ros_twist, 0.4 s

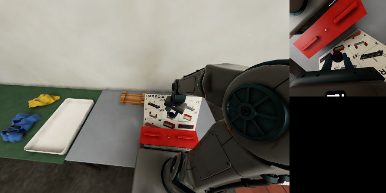R 356 29 265, -1 0 -100, 51 86 -1, 33. Base. Camera 8 159 782, 68 8 -73, 11 -99 0

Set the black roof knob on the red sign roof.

twist: {linear: {x: 0.000, y: 0.000, z: 0.000}, angular: {x: 0.00, y: -0.01, z: 0.00}}
gripper: {position: 0.000}
cmd_vel: {linear: {x: -0.196, y: 0.000}, angular: {z: -0.001}}
